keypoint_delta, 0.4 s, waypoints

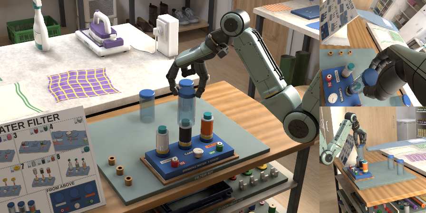R 91 664 1272, -1 100 -1, -95 -1 31, 50, tips 20 23 149, 31 92 150, 8 93 150, -13 51 67. Base. Camera 927, 0 49 87, 100 0 0

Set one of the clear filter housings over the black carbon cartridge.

R498541499490498507518500497t501519497i499491499m500491498r500500500 B500500500
